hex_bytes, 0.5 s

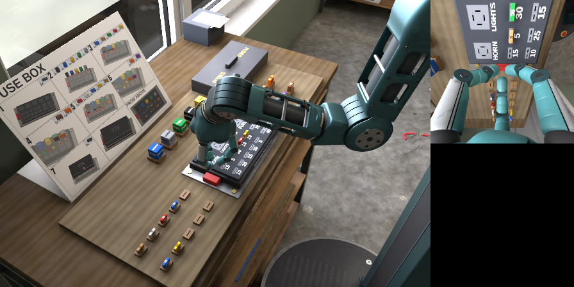R -11 673 612, -1 100 -1, 50 0 -87, 12, tips 0 -14 152, 13 7 152, -12 7 151. Base. Camera 756, -1 71 70, 100 1 0

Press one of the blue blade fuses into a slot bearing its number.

2DD963925805822801E478007F080980780F8017F080780B800800800
